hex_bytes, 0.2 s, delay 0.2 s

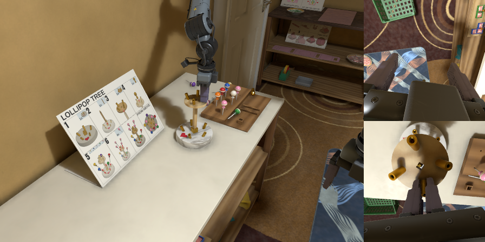R 93 605 1032, 0 100 -1, 27 1 96, 12. L 376 506 444, 0 100 0, -68 0 73, 94. Base. Camera 814, 0 57 82, 100 -1 0

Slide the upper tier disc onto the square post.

8067F18177FF7FE7E3FF9800800800800800800000800800800
